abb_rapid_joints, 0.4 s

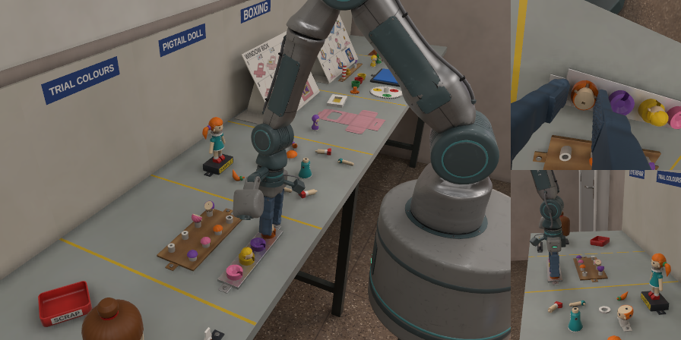R joints -8 34 130 26 16 -14, 430 89 36, 0 12 -99, 3 99 12, 36. Torso joints 192. Base. Camera 51 932 760, 37 -77 -51, -90 -43 -1
MoveAbsJ [-8.4,34.0,130.1,25.6,16.0,-14.4], vmax, fine, tool0;
g_MoveTo 35.9;
Set_torso [191.9];
Set_base [0.0,0.0,0.0];

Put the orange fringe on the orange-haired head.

MoveAbsJ [-8.6,33.7,130.1,25.4,16.2,-13.9], vmax, fine, tool0;
g_MoveTo 42.1;
